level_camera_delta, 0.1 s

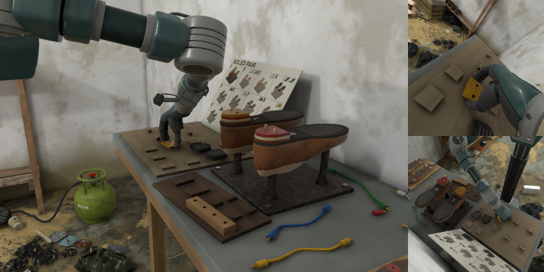R -107 381 1065, 0 100 0, -59 0 81, 52, tips 15 11 124, 24 79 125, 6 78 125, -10 40 63, -21 39 57. Base. Camera 1226, 0 32 95, 100 0 0

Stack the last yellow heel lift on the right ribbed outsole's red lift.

R500499500500500500485t500507500i499496500m500496499r500500497l501500498 B500500500
